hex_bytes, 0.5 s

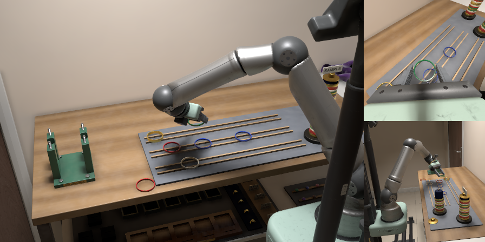R 32 738 1188, 41 68 61, 86 -7 -50, 59. Camera 856, -1 53 85, 100 2 0

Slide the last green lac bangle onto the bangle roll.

B31D0A9C065B7BC9FF843
